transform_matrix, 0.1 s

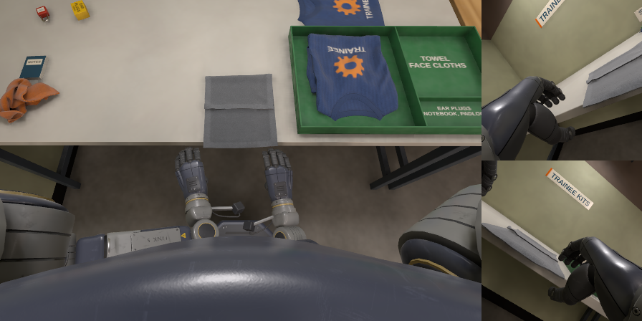R 347 -82 24, 77 10 -62, 62 8 78, 53, tips 15 13 125, 21 81 125, 4 81 126, -12 81 121, -27 83 109. L 345 130 43, 66 14 -74, -71 -20 -68, 53, tips 14 -13 125, 21 -81 125, 4 -81 126, -13 -81 122, -28 -83 109. Base. Head 0 69. Camera 87 0 719, 36 0 -93, 0 -100 0
right matrix: -0.133 0.619 0.774 0.347 0.991 0.083 0.103 -0.082 0.000 0.781 -0.624 0.024; gripper: 0.053; thumb: 0.015 0.013 0.125; index: 0.021 0.081 0.125; middle: 0.004 0.081 0.126; ring: -0.012 0.081 0.121; little: -0.027 0.083 0.109
left matrix: 0.243 -0.707 0.664 0.345 -0.969 -0.203 0.138 0.130 0.037 -0.677 -0.735 0.043; gripper: 0.053; thumb: 0.014 -0.013 0.125; index: 0.021 -0.081 0.125; middle: 0.004 -0.081 0.126; ring: -0.013 -0.081 0.122; little: -0.028 -0.083 0.109
base: 0.000 0.000 0.000
head: 0.000 1.199

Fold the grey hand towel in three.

right matrix: -0.124 0.585 0.801 0.352 0.992 0.078 0.096 -0.087 -0.006 0.807 -0.590 0.022; gripper: 0.054; index: 0.021 0.082 0.125; ring: -0.012 0.082 0.121; little: -0.027 0.084 0.109
left matrix: 0.137 -0.670 0.730 0.350 -0.990 -0.125 0.071 0.119 0.044 -0.732 -0.680 0.036; gripper: 0.056; thumb: 0.015 -0.012 0.125; index: 0.021 -0.083 0.125; middle: 0.004 -0.083 0.126; ring: -0.013 -0.083 0.122; little: -0.028 -0.084 0.109
head: 0.001 1.197
